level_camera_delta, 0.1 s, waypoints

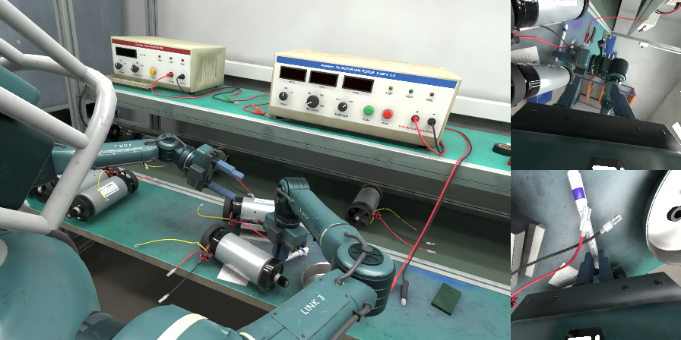R 115 556 642, -4 100 -3, 62 1 -78, 11. L -16 380 705, 89 26 -36, 24 -96 -10, 54. Camera 579, 4 42 90, 100 -10 0

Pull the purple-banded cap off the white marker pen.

R511489493494526509489 L500500500500500500500
